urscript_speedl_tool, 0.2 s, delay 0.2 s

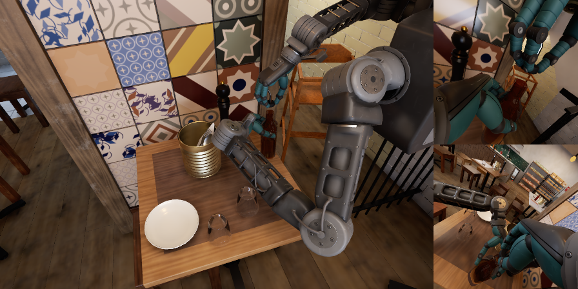R 143 465 689, 0 100 0, -96 0 -26, 19, tips 15 30 124, 22 62 125, 4 65 125, -12 59 122. L 145 582 695, 82 56 14, 17 1 -99, 50, tips 15 -13 125, 21 -76 125, 4 -79 125, -13 -78 121. Base. Camera 764, -5 68 73, 100 7 0

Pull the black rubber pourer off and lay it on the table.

speedl(in_tool([-0.001, 0.002, -0.003, 0.00, 0.00, 0.00]), a=5) # right
rq_move(246) # right
set_thumb([0.000, 0.005, -0.002]) # right
set_index([-0.002, -0.008, -0.002]) # right
set_middle([-0.001, -0.005, -0.001]) # right
set_ring([0.000, 0.000, 0.000]) # right
speedl(in_tool([0.000, 0.000, 0.000, 0.00, 0.00, 0.00]), a=5) # left
rq_move(161) # left
set_thumb([0.000, 0.000, 0.000]) # left
set_index([0.000, 0.000, 0.000]) # left
set_middle([0.000, 0.000, 0.000]) # left
set_ring([0.000, 0.000, 0.000]) # left
set_base([0.000, 0.000, 0.00])
